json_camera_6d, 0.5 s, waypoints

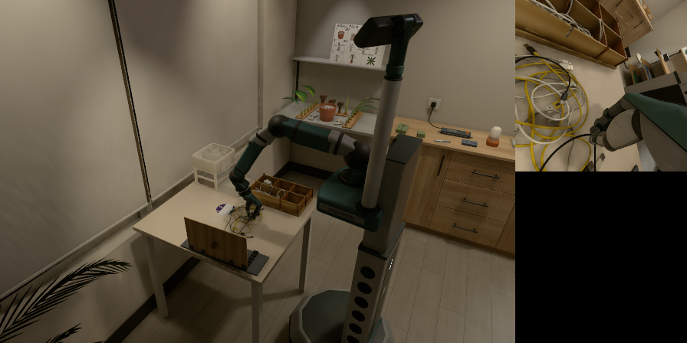R -33 233 1765, -20 95 23, 97 16 19, 0, tips 16 38 125, 23 49 125, 7 46 125. Base. Camera 1151, 0 -86 -51
{"arm": {"position": [-0.033, 0.233, 1.765], "rotation": [-0.148, -0.265, 0.953, 0.968, 0.157, 0.195], "gripper": 0.000, "thumb": [0.016, 0.038, 0.125], "index": [0.023, 0.049, 0.125], "middle": [0.007, 0.046, 0.125]}, "base": [0.000, 0.000, 0.000]}

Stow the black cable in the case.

{"arm": {"position": [-0.056, 0.119, 1.713], "rotation": [-0.575, -0.302, 0.760, 0.725, 0.242, 0.645], "gripper": 0.000, "thumb": [0.017, 0.060, 0.116], "index": [0.021, 0.042, 0.121], "middle": [0.006, 0.039, 0.121]}, "base": [0.000, 0.000, 0.000]}
